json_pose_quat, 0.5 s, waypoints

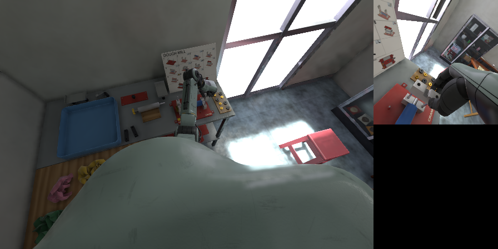R 635 -365 963, 2 -1 -100, -5 -100 1, 17, tips 20 37 148, 30 74 150, 10 74 149, -13 51 67. Base. Camera 90 -22 1751, 43 -15 -89, -34 -94 0
{"arm": {"position": [0.635, -0.365, 0.963], "rotation": [0.005, 1.000, -0.027, 0.012], "gripper": 0.017, "thumb": [0.020, 0.037, 0.148], "index": [0.030, 0.074, 0.150], "middle": [0.010, 0.074, 0.149], "ring": [-0.013, 0.051, 0.067]}, "base": [0.000, 0.000, 0.000]}

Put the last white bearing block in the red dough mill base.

{"arm": {"position": [0.634, -0.364, 0.903], "gripper": 0.002, "thumb": [0.026, 0.076, 0.131], "index": [0.027, 0.053, 0.142], "middle": [0.007, 0.054, 0.140]}}
